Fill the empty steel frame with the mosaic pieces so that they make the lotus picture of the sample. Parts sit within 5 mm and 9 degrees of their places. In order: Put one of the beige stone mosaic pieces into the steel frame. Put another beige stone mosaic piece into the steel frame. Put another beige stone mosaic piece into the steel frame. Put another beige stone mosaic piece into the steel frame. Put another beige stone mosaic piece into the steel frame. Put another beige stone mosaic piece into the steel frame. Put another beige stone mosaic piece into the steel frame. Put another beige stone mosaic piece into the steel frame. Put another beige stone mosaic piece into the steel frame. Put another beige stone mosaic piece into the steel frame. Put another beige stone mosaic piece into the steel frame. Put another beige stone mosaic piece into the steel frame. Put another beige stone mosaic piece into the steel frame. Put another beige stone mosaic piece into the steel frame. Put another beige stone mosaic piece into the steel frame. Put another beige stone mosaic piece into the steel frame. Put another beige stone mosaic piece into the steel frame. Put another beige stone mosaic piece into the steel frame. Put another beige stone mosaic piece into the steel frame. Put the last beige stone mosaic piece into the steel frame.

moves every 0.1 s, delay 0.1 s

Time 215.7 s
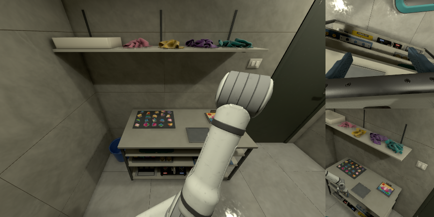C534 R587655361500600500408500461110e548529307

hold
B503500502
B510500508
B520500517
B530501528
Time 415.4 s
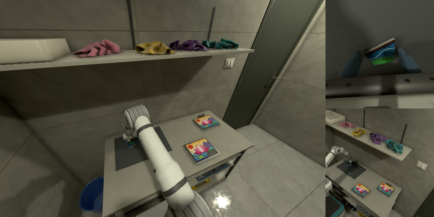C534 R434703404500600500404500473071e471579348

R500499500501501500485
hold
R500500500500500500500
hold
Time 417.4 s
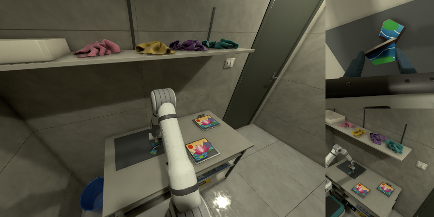C534 R491695396499600500401499483059e501557348

R564499491500503499500
R565499491500503500500
R565500491500503500500
R565500491500503499500
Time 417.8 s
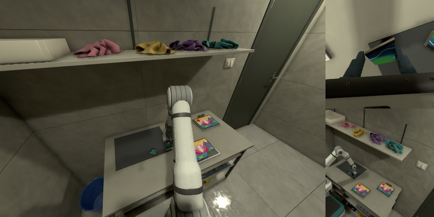C534 R518695392499600500401499488059e517554347

R564500491500503499500
R564499491500504499500
R565499491500504499500
R565500491500503500500
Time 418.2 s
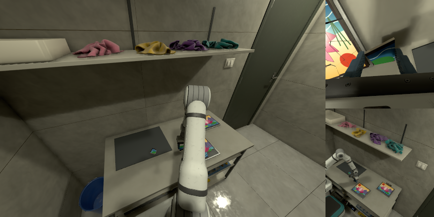C534 R546695388500600501400500493059e535553346

R564500491499503500500
R565500491500503499500
R565500491500503499500
R564502491500503499500
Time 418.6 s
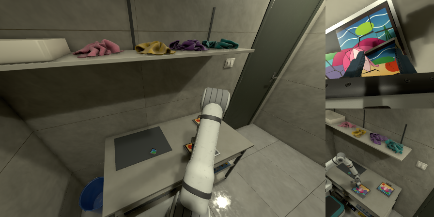C534 R573695383500600501400500497059e552554342

R559505492500503499500
R552507493500503499500
R536506495
R520504498500501500500
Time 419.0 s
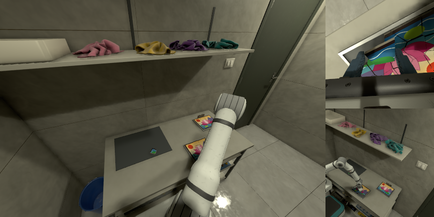C534 R597697380500600500400500502059e566559338

hold
R502500500
hold
hold
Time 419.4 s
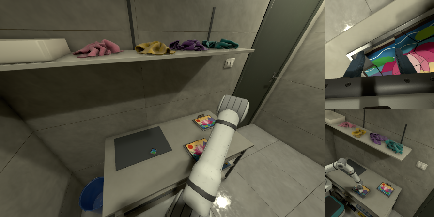C534 R600698380500600500400500502059e570561338

hold
R499500500
R499501500
R500504500500501500500
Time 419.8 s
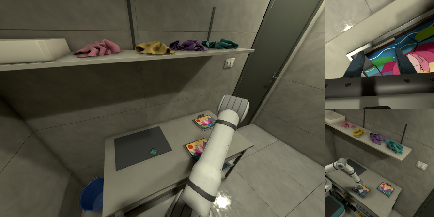C534 R600698380500600500400500502059e570561338

R500505500
R500505500500500500500
R499505500
R498504500
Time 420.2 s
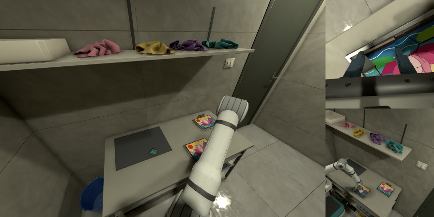C534 R600700380500600500400500503059e570562339

R499503500
R500502499
R500502500500500500510
R500501500500500500507
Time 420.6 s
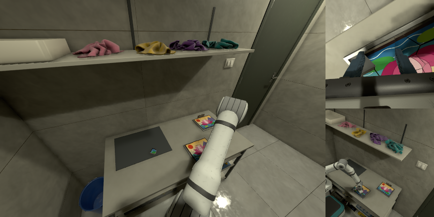C534 R599702380500600500400500503059e570563339

hold
hold
hold
hold
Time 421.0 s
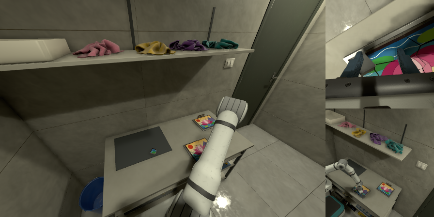C534 R599702380500600500400500502066e570564340

R499497500
R497493500
R488487500500501500500
R475483501500502500500
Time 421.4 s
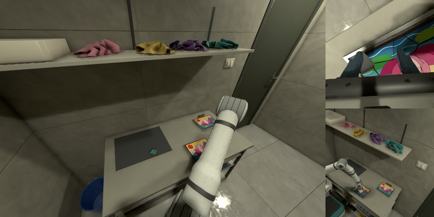C534 R598700380500600500400500503066e570562339

R457486503500504500500
R444491503500505500492
R437496503500506500500
R435499503500506500500
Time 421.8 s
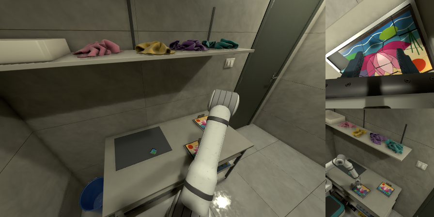C534 R579695381500600500400500509060e559555339

R434500503500506501500
R434500504500506501500
R434500504500506501500
R434500504500506500500
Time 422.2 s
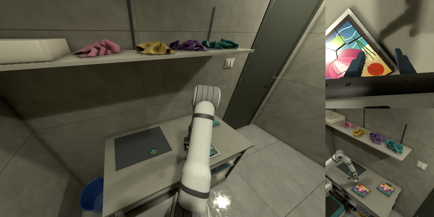C534 R551695382500600500402500518058e543551343

R434500503500506500500
R434500503500506501500
R434500504500507501500
R434500504500507501500
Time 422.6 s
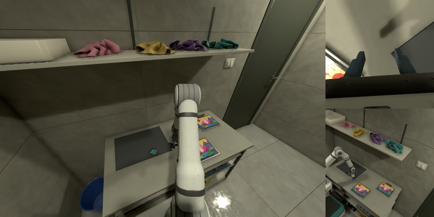C534 R523695384501600500404501527058e524551345

R434500504500506501500
R435500503500506501500
R439500503500506501500
R447500503500505501500
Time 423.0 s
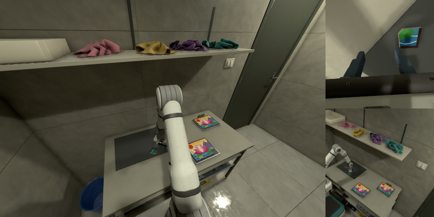C534 R495695385501600500407501536058e507552344

R464500503500503501500
R480500502
R492500501500501501500
R498500500
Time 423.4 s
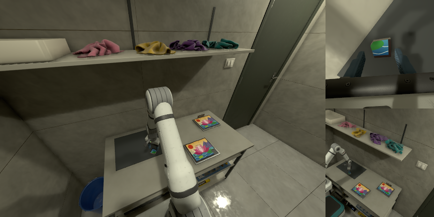C534 R482695386500600500408500540058e497554344

R501500500500500500500
hold
hold
R500503500
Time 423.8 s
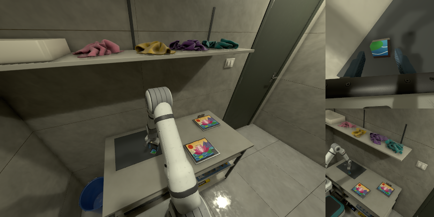C534 R482695386500600500408500540058e497554344

R500508500
R500513500
R499516500
R499514501
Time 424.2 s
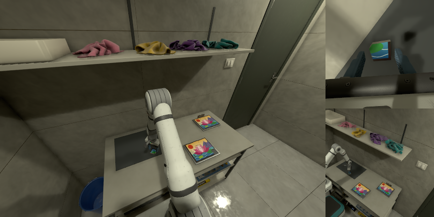C534 R482699386500600500408500540058e496556345

R500510500
R501505500
hold
R500501500
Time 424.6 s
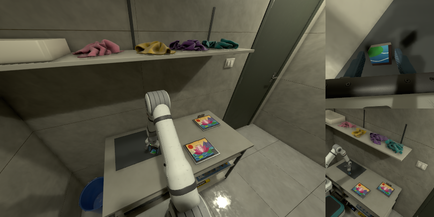C534 R482703386500600500408500540058e495559348

R500501500500500500485
R500500500
hold
hold
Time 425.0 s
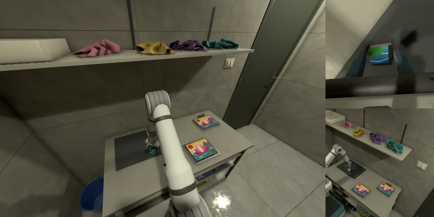C534 R482703386500600500408500540049e495560348

hold
R500500499500500500495
hold
hold
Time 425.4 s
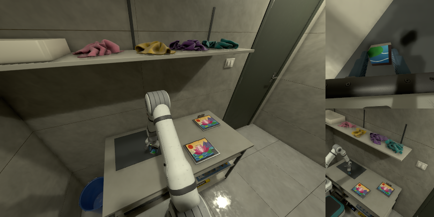C534 R482703386500600500408500540045e495560348

R500500500
hold
hold
R500497500
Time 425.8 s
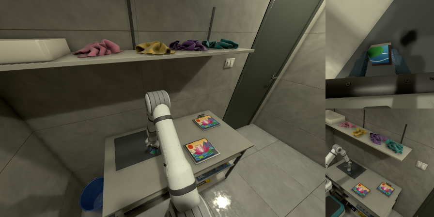C534 R482703386500600500408500540045e495560348

R501492500
R506485500500503500500
R515480500500508500500
R533482500500517500500
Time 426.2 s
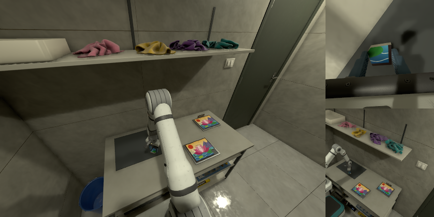C534 R484699386500600500410500543045e496557346

R550489500500526500500
R560495501500532500500
R564498501500534500500
R566500500500534500500
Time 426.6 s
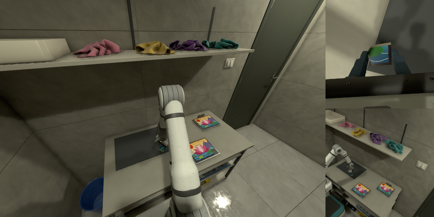C534 R505695386500600500433500574045e509552345

R567500500500534499500
R566500500500535499500
R566499501500535499500
R566500501500534500500
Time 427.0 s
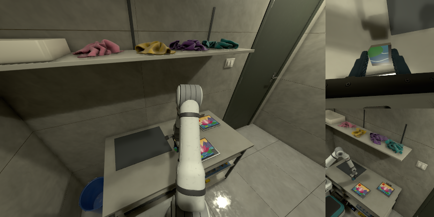C534 R533695386500600500478500598045e527552346

R566500500500534500500
R566500500500534499500
R566499501500534499500
R566499501500535499500
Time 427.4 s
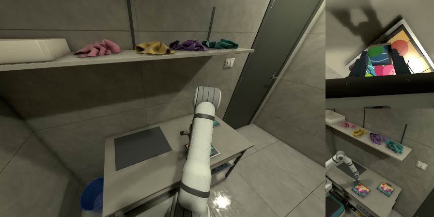C534 R561695386500600500529500596045e544553344

R566500501500535499500
R566501500500534500500
R565502500500534500500
R561505500500532499500
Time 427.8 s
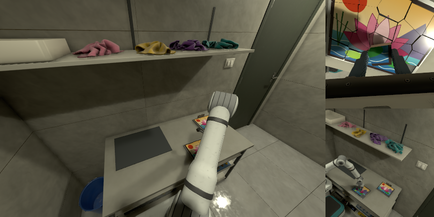C534 R589695386499600500572501569045e560558341

R553507501500528499500
R536506501500519499500
R520504500500510499500
hold
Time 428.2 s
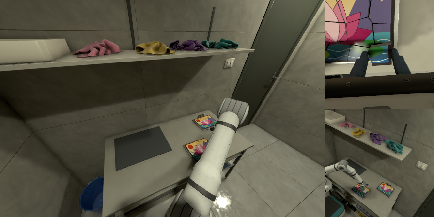C534 R608698386500600500592500539045e572565340

R502500501500501500500
hold
hold
hold
